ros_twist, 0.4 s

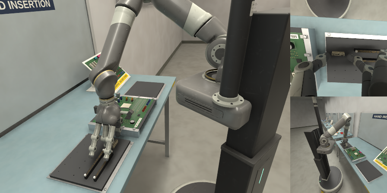R 296 388 53, 0 0 -100, -56 83 0, 52, tips 0 -39 176, 30 122 159, 0 37 178, -30 124 157. Base. Camera -322 658 575, 72 -53 -45, -61 -79 -6

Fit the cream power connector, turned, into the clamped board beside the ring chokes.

twist: {linear: {x: 0.003, y: -0.001, z: -0.010}, angular: {x: 0.00, y: 0.00, z: 0.00}}
gripper: {position: 0.052}
thumb: {thumb_x: 0.000, thumb_y: 0.000, thumb_z: 0.000}
index: {index_x: 0.000, index_y: 0.000, index_z: 0.000}
middle: {middle_x: 0.000, middle_y: 0.000, middle_z: 0.000}
ring: {ring_x: 0.000, ring_y: 0.000, ring_z: 0.000}
cmd_vel: {linear: {x: 0.000, y: 0.000}, angular: {z: 0.000}}
